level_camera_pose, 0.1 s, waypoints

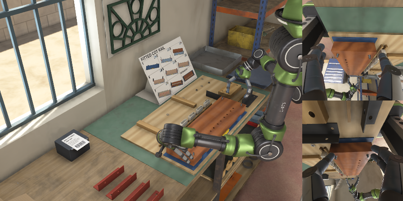R 465 933 1528, -27 87 -42, 84 0 -55, 88, tips 0 -53 145, 12 52 146, -12 52 146. L 90 933 1048, 34 87 36, -73 0 69, 126, tips 0 75 145, 12 -74 147, -12 -74 147. Base. Camera 1033, -1 54 84, 100 2 0
R616733632473587458584500445088t500500500i500500500m500500500 L523733512534587536427500569126t500500500i500500500m500500500 B500500500

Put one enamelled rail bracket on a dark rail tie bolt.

R625735639492595469583490445060t500516500i500485500m500484500 L521732511533588534443489582105t500484500i500515500m500515500
